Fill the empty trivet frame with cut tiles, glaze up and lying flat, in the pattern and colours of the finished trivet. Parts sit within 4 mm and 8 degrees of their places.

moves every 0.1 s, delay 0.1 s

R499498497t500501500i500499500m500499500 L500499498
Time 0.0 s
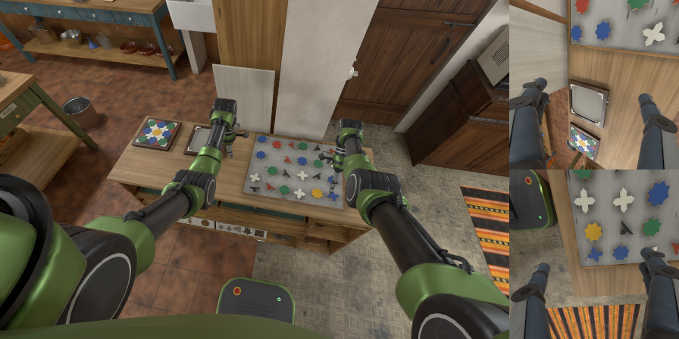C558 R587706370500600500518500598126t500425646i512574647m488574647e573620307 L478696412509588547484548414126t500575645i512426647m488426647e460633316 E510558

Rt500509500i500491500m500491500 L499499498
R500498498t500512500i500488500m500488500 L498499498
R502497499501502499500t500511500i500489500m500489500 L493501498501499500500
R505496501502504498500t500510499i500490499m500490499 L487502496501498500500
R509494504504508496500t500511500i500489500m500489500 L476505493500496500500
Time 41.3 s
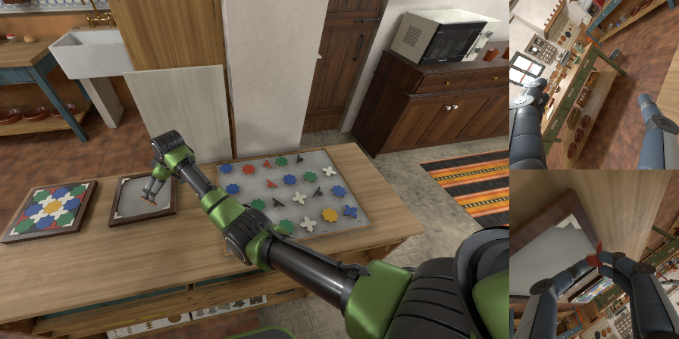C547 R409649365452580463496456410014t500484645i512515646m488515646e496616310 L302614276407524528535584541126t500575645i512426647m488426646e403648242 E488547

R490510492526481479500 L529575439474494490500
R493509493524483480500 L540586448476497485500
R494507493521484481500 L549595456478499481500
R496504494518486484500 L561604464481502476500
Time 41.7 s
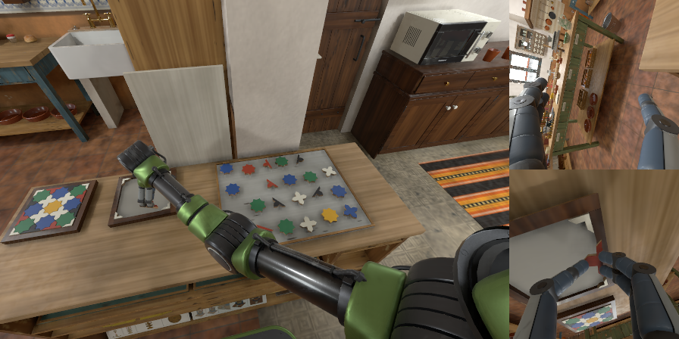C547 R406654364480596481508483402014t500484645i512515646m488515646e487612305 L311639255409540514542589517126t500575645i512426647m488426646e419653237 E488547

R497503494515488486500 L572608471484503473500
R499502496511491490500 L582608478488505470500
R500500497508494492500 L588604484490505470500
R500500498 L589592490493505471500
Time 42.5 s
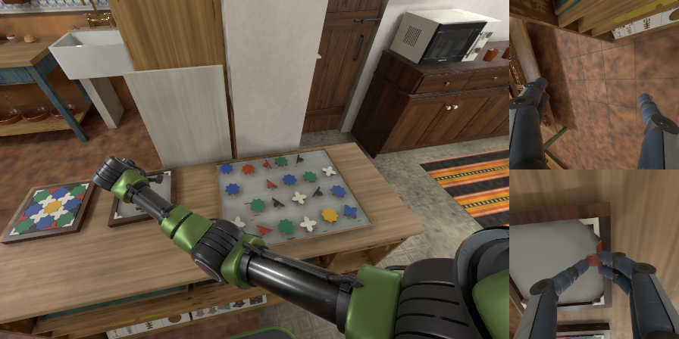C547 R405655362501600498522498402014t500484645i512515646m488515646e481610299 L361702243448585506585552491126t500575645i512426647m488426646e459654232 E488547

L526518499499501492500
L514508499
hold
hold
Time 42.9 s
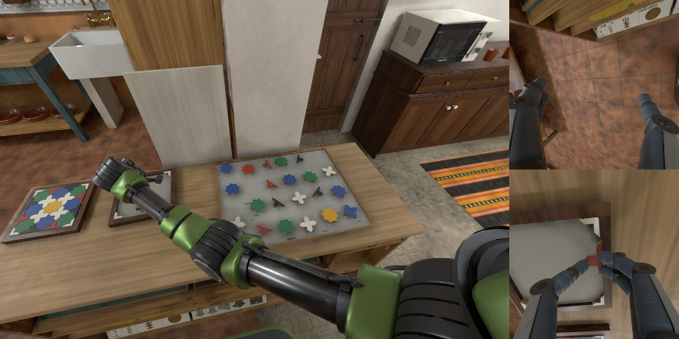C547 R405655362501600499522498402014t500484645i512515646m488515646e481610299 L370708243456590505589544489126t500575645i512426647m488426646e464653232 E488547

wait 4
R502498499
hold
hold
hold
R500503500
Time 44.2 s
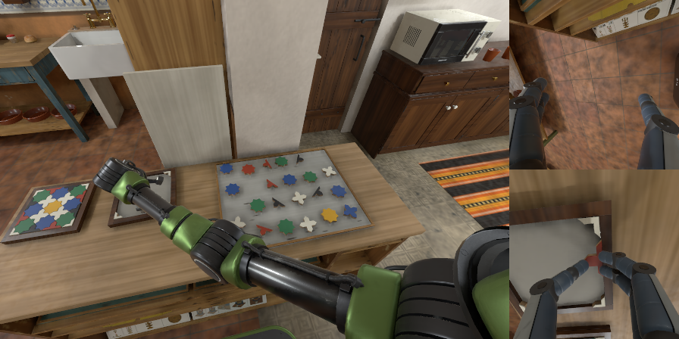C547 R405657362500600498521498402014t500484645i512515646m488515646e481610299 L370708243456590505589544489126t500575645i512426647m488426646e464653232 E488547

R501507499
R501505499
hold
hold
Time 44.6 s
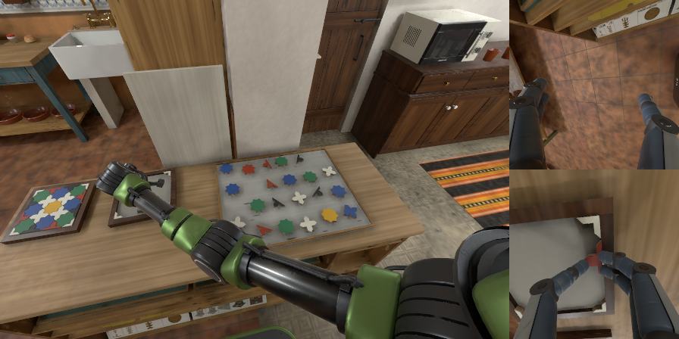C547 R405660362500600498521498402014t500484645i512515646m488515646e481610299 L370708243456590505589544489126t500575645i512426647m488426646e464653232 E488547

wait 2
Rt500510496i500493497m500492497
Rt500505498i500497498m500497498
Rt500499500i500502500m500502500
Rt500497501i500504501m500504501
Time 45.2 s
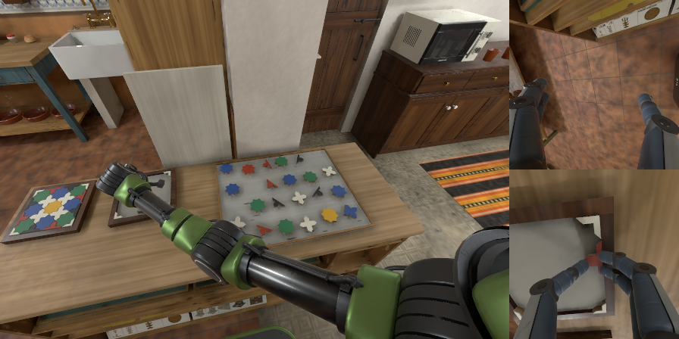C547 R405661362500600498521498402014t500484645i512515646m488515646e481610299 L370708243456590505589544489126t500575645i512426647m488426646e464653232 E488547

Rt500496501i500504501m500504501
hold
R501498499i500501500m500501500
R501496499
R502493500t500501500i500499500m500499500
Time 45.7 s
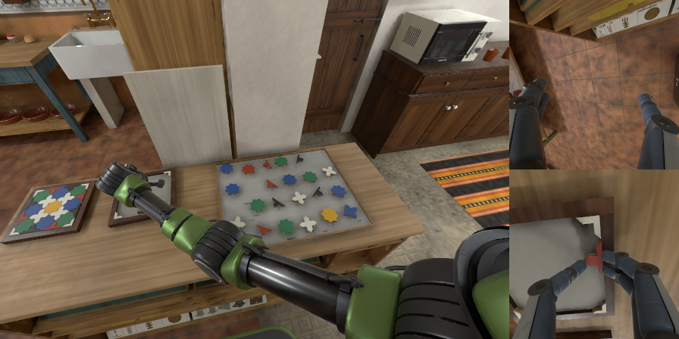C547 R405661362500600498521498402021t500480645i512519647m488519647e481610299 L370708243456590505589544489126t500575645i512426647m488426646e464653232 E488547

R504490500500502500500
R509488503500508501500
R517487506500516501500
R527488511500526500500
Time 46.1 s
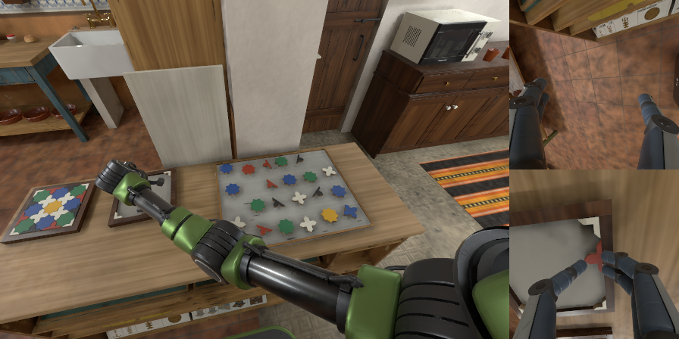C547 R406658363500600498519498402020t500481645i512518647m488518647e481610299 L370708243456590505589544489126t500575645i512426647m488426646e464653232 E488547

R538490515500537500500
R547493519499546500500
R552496521499552500500
R556497522501555504500
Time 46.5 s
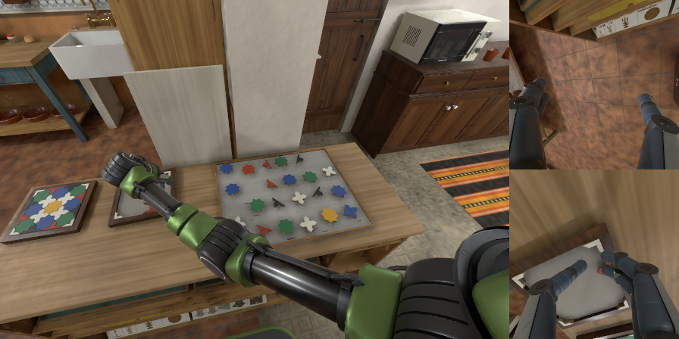C547 R416655367498600498482498402019t500481645i512518647m488518647e484612301 L370708243456590505589544489126t500575645i512426647m488426646e464653232 E488547

R557496522506556510500
R558495522511556517500
R559493521514556523500
R559493520514556529500
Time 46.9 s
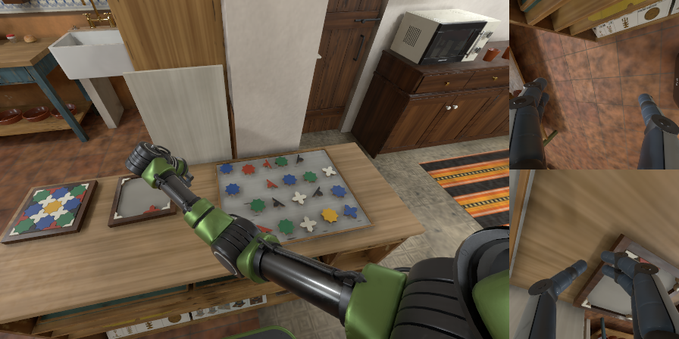C547 R434654374489599507427497431019t500481645i512518647m488518647e492618304 L370708242456590505589544489126t500575645i512426647m488426646e464653231 E488547

R559493520513555532500
R559494520512553535500
R559494520511551538500
R558495520508549539500
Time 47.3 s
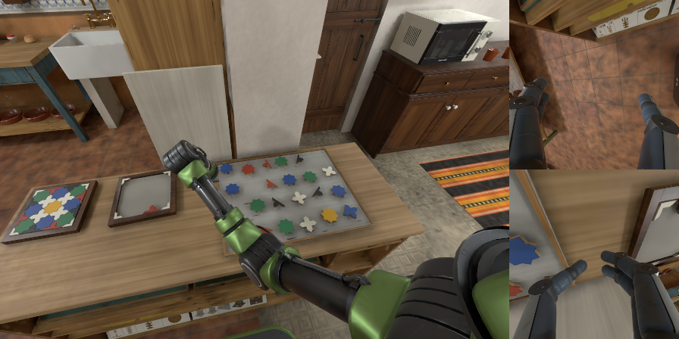C547 R452651382469588537405473485019t500481645i512518647m488518647e507633301 L370708242456590505589544489126t500575645i512426647m488426646e464653232 E488547

R558495520504548538500
R557496521499546537500
R556498522494544536500
R556499522491543535500
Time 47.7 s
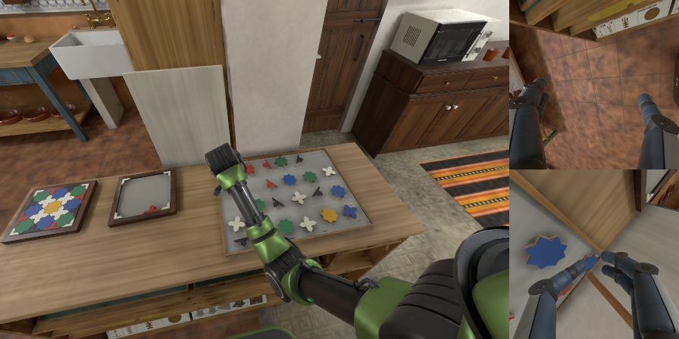C547 R471649389462568563430435529019t500481645i512518647m488518647e521642296 L369708243456590505589544489126t500575645i512426647m488426646e464653232 E488547

R556499521488542534500
R555499521486542533500
R555500521483542532500
R555501521480542530500
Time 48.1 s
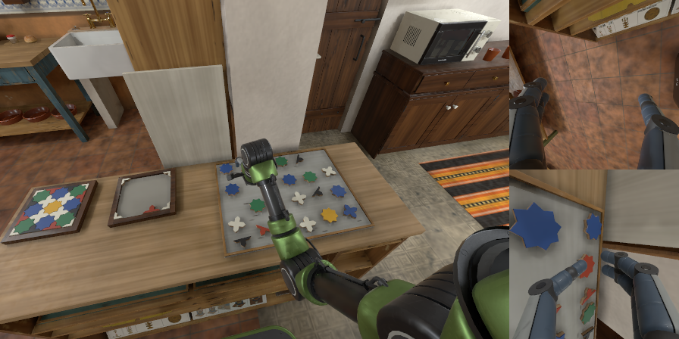C547 R490649397470562572483422560019t500481645i512518647m488518647e531644298 L369708243456590505589544489126t500575645i512426647m488426646e464653232 E488547

R555501521477543528500
R555501521474544526500
R555502520470546523500
R556503520467548521500
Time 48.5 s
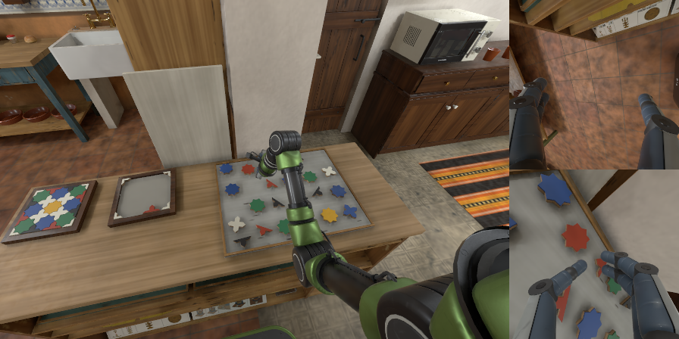C547 R508650404483571568540442571019t500481645i512518647m488518647e539642304 L369708243456590505589544489126t500575645i512426647m488426646e464653232 E488547

R556504520465550518500
R555505520464553516500
R555506520465554513500
R554507521466555509500
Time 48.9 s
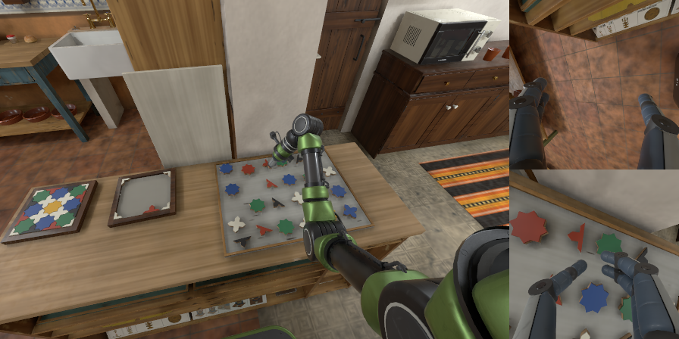C547 R527652410496591542585481549019t500481645i512518647m488518647e547633316 L369708242456590505589544489126t500575645i512426647m488426646e464653231 E488547

R553507522468554506500
R547507523475549504500
R538506523485541502500
R527505520494530500500
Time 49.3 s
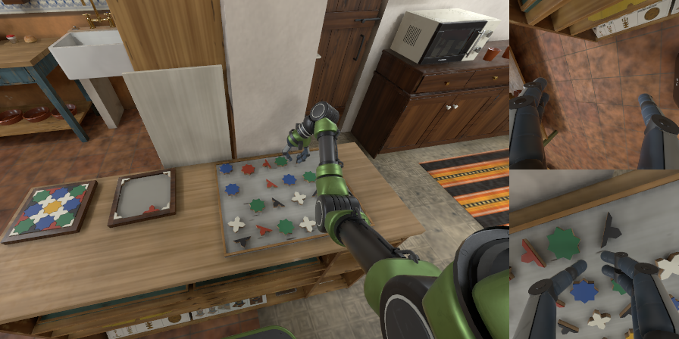C547 R540656417501600505600499495019t500481645i512518647m488518647e552621329 L369709239456590504589544491126t500575645i512426647m488426646e463654230 E488547

R516502516499518499500
R507501510501509499500
R503500505501504500500
hold
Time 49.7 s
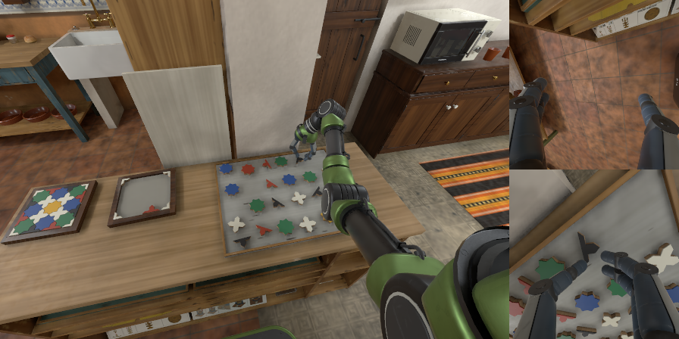C547 R547658423501600499595499469019t500481645i512518647m488518647e555616333 L369709239456590504589544491126t500575645i512426647m488426646e463654230 E488547

hold
hold
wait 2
R498499499
hold
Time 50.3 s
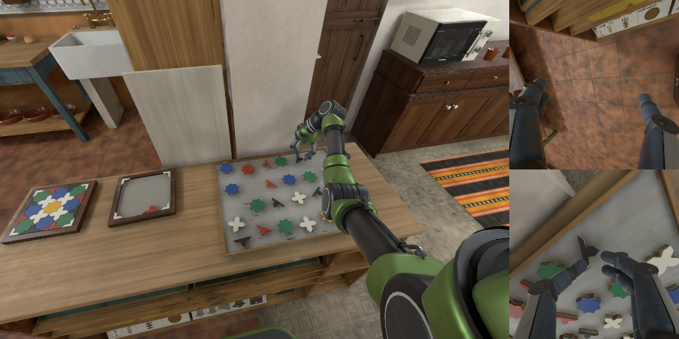C547 R548658423501600499594499467019t500481645i512518647m488518647e555616333 L369709239456590504589544491126t500575645i512426647m488426646e463654230 E488547

R498499499
hold
hold
hold
R499501504
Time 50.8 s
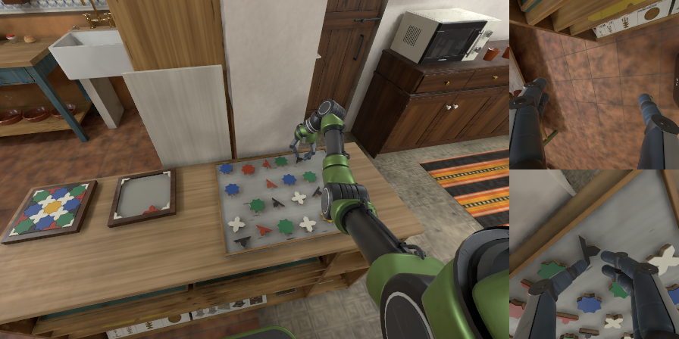C547 R547658423501600499594499467019t500481645i512518647m488518647e555616333 L369709239456590504589544491126t500575645i512426647m488426646e463654230 E488547

R499503508500500499500
R499507508
R500510505
R500510502
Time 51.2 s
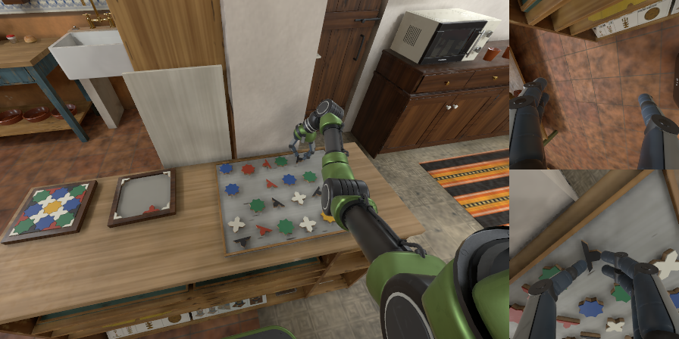C547 R547660426502600499594498467019t500481645i512518647m488518647e555614334 L369709239456590504589544491126t500575645i512426647m488426646e463654230 E488547

R500509500
R500506499 L500500499
Rt500504500i500495500m500495500
R500501499t500505500m500494500
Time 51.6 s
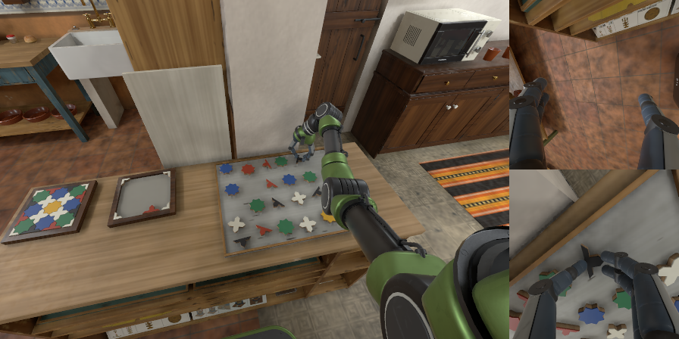C547 R547663426502600499594498467019t500481645i512518647m488518647e555613335 L369709239456590504589544491126t500575645i512426647m488426646e463654230 E488547

Rt500505500i500494500m500494500
Rt500501500i500498500m500498500
Rt500506497i500495498m500494497
Rt500511495i500492496m500490496
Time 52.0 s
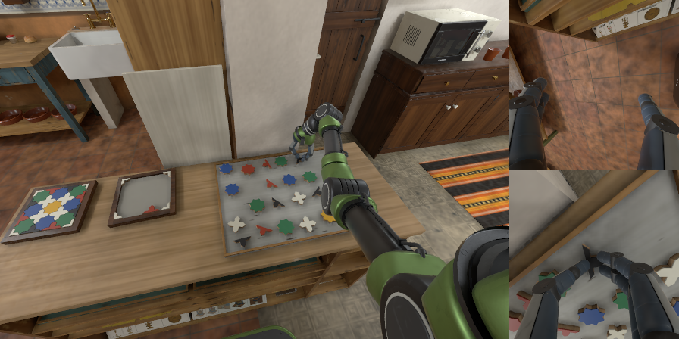C547 R551662426502600499594498465011t500485646i512513647m488514647e557612334 L369708242456590505589544489126t500575645i512426647m488426646e464653231 E488547

R500498499t500510496i500493497m500491496
R499491499t500508497
R499483498
R497478495501499500500
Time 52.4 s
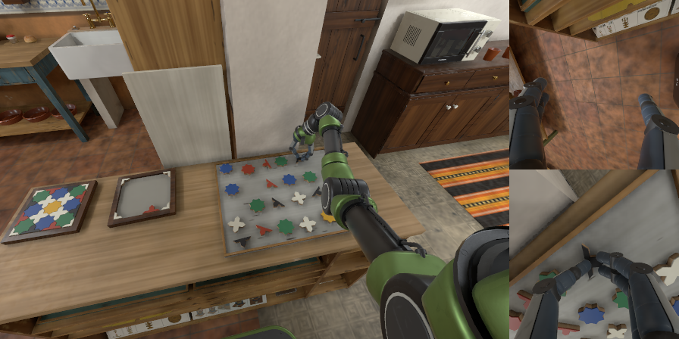C547 R547662426502600499594498467008t500487644i512512646m488513647e555613335 L369709239456590504589544491126t500575645i512426647m488426646e463654230 E488547

R492478490500498500500
R480483481500494500500
R465487474500491500500
R445493468500485500500
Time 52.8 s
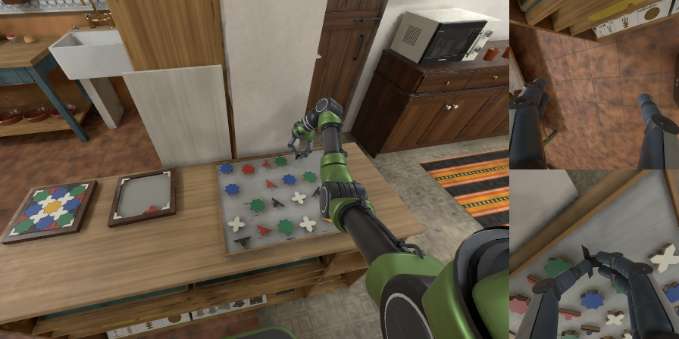C547 R543655423502600500596498471008t500487644i512512646m488513647e554615333 L369709239456590504589544491126t500575645i512426647m488426646e463654230 E488547

R428496466500481500500t500510496i500492497m500491496
R416499466499478500500t500511495i500491496m500490496
R411500467499476500500t500513494i500490495m500489495
R411500469499476500500t500511495i500492496m500490496
